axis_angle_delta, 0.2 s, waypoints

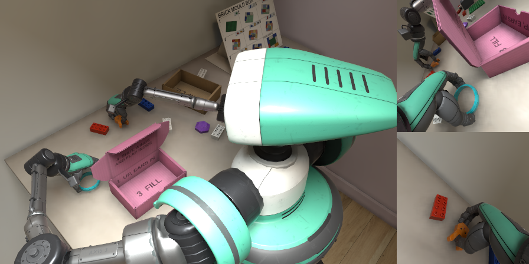R 701 -25 22, 2 0 -100, 99 13 2, 28, tips 16 27 123, 24 70 125, 6 70 124, -10 42 56, -22 41 51. L 529 216 22, -1 -2 -100, -20 98 -2, 68, tips 15 -5 124, 24 -87 125, 6 -88 125, -10 -43 56, -22 -42 51. Base. Camera -143 439 945, 46 -51 -73, -70 -71 5

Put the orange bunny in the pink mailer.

right position: -0.1 0.0 3.8; rotation: 0.18 -0.98 0.02 0.3; gripper: 1.3; thumb: 0.0 1.1 -0.3; index: 0.0 -0.6 -0.1; middle: 0.0 -0.6 -0.1; ring: 0.0 0.2 -0.1; little: 0.0 0.0 0.0
left position: -0.2 0.0 3.8; rotation: -0.94 -0.32 -0.10 0.5; gripper: 5.3; thumb: 0.0 -1.7 0.0; index: -0.1 0.8 0.0; middle: 0.0 0.6 0.0; ring: 0.0 0.0 0.0; little: 0.1 0.1 0.1
base: 0.0 0.0 0.0
